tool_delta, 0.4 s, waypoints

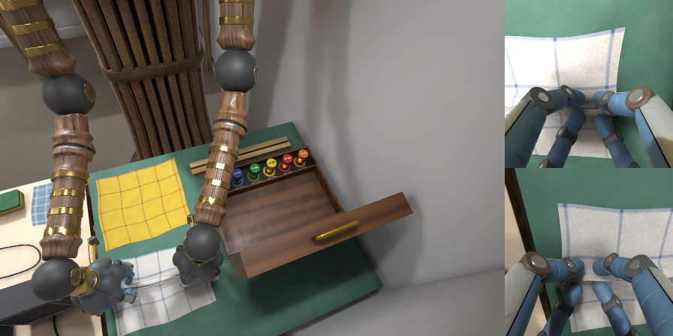R -295 901 87, 13 99 4, 88 -10 -47, 23, tips 0 -22 178, 20 0 179, 0 21 179, -27 2 179. L -90 901 144, -13 99 -4, 47 10 88, 19, tips 0 20 179, 20 0 179, 0 -19 179, -24 -2 179. Camera 922, 8 87 49, 100 -9 0

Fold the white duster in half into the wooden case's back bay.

R500495501500500500477t500507500i492500500m500491499r508499500 L500506501500500500481t500493500i492500500m500508499r508501500
